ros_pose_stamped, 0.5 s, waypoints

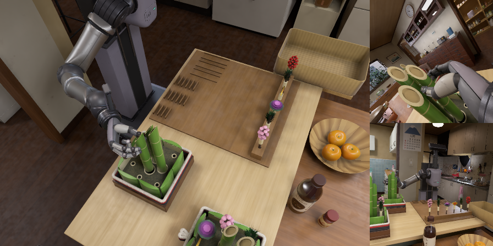R 442 -571 230, 99 14 0, 14 -99 -3, 21, tips 12 22 104, 19 56 106, 5 56 105, -9 36 47. Base. Camera 733 -823 851, -29 48 -83, 89 46 -4
pose: {position: {x: 0.4423, y: -0.5715, z: 0.2301}, orientation: {x: -0.707, y: -0.040, z: -0.703, w: 0.059}}
gripper: {position: 0.0210}
thumb: {thumb_x: 0.0120, thumb_y: 0.0221, thumb_z: 0.1041}
index: {index_x: 0.0195, index_y: 0.0555, index_z: 0.1057}
middle: {middle_x: 0.0052, middle_y: 0.0560, middle_z: 0.1047}
ring: {ring_x: -0.0091, ring_y: 0.0365, ring_z: 0.0467}
base: {forward: 0.0000, left: 0.0000, turn_left: 0.000}

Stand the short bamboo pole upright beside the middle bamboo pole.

pose: {position: {x: 0.4417, y: -0.5718, z: 0.2180}, orientation: {x: -0.708, y: -0.040, z: -0.703, w: 0.059}}
gripper: {position: 0.0065}
thumb: {thumb_x: 0.0143, thumb_y: 0.0453, thumb_z: 0.0961}
index: {index_x: 0.0180, index_y: 0.0421, index_z: 0.1008}
middle: {middle_x: 0.0047, middle_y: 0.0445, middle_z: 0.1000}
ring: {ring_x: -0.0086, ring_y: 0.0361, ring_z: 0.0467}
base: {forward: 0.0000, left: -0.0001, turn_left: 0.000}
